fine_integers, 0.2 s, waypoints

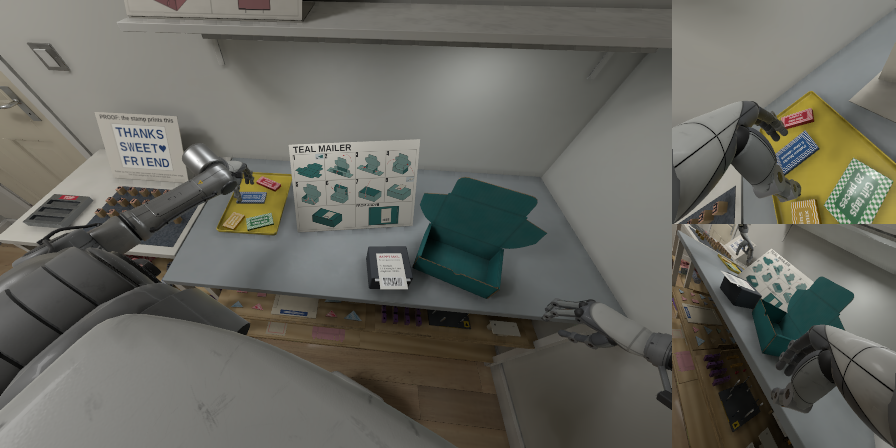R 536 -361 86, 15 24 -96, 50 82 28, 28, tips 15 28 134, 26 72 135, 7 72 135, -11 43 71. L 530 628 101, 0 0 -100, -93 -38 0, 74, tips 11 -5 134, 26 -96 136, 7 -96 135, -11 -44 71. Base. Head 28 52. Camera 120 36 717, 54 29 -79, 47 -88 0
53605,-36116,8554,8276,29222,4180,2780,1493,2820,13369,2560,7225,13543,654,7215,13544,-1094,4329,7107,53047,62792,10073,26056,-17532,78,7403,1123,-549,13363,2571,-9569,13555,660,-9576,13512,-1102,-4378,7103,0,0,0,4927,9029

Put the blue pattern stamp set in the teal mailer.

53596,-36134,8540,8248,29231,4199,2775,1517,2784,13366,2563,7223,13545,652,7229,13550,-1097,4388,7062,55995,64794,7858,26776,-16690,194,7437,1146,-543,13334,2566,-9657,13550,655,-9669,13512,-1100,-4377,7111,1,15,3,4912,9028
